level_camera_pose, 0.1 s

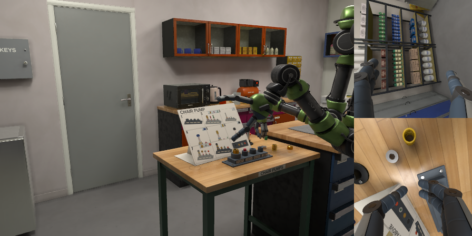R 524 428 1588, 1 100 -3, 26 -3 -97, 21, tips 0 -19 146, 12 18 146, -12 18 147. L 175 170 869, -94 34 0, 34 94 0, 126, tips 0 75 145, 12 -74 147, -12 -74 147. Base. Camera 537, 0 19 98, 100 2 0
R631607647501600497526497403021t500500500i500500500m500500500 L544542467406534500534594500126t500500500i500500500m500500500 B500500500

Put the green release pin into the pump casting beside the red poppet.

R640607664501600498514498401020t500500501m500500499
